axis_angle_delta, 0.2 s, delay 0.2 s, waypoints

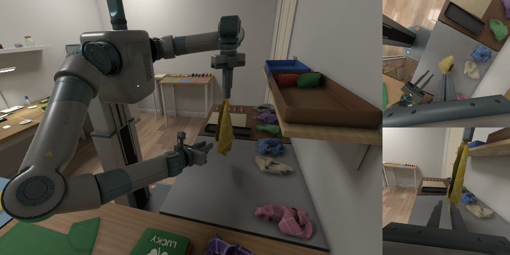R 445 -94 928, 28 92 -26, 96 -29 0, 25. L 514 0 1130, 0 0 -100, 82 57 0, 1. Camera 591 -769 1377, -27 85 -46, 96 28 -5

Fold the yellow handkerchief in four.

right position: -1.2 2.5 0.3; rotation: 0.02 -0.01 -1.00 8.3
left position: 0.1 0.0 0.0; rotation: -0.11 -0.14 0.98 0.5; gripper: 0.0
